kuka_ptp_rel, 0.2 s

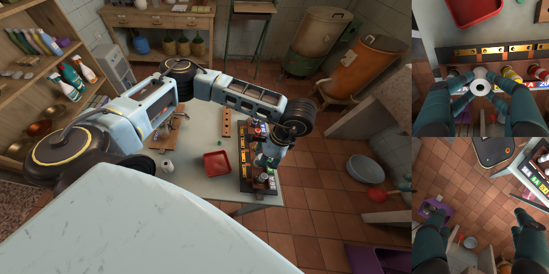R joints 111 77 -88 117 105 -108 -25, 388 -322 254, 0 0 -100, 38 93 0, 112, tips 19 -66 131, 19 66 131, -19 66 131, -19 -66 131. L joints 84 17 -90 102 -96 89 110, 397 -11 85, 0 0 -100, 91 42 0, 18, tips 19 17 130, 19 -17 130, -19 -16 130, -19 16 130. Torso joints 706. Base. Head 35 57. Camera 112 38 542, 44 31 -84, 57 -82 0

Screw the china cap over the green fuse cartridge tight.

L: PTP_REL {A1 0.59, A2 -0.22, A3 -0.58, A4 -0.41, A5 0.55, A6 -0.28, A7 -23.37}
L: GRIP(3.1)
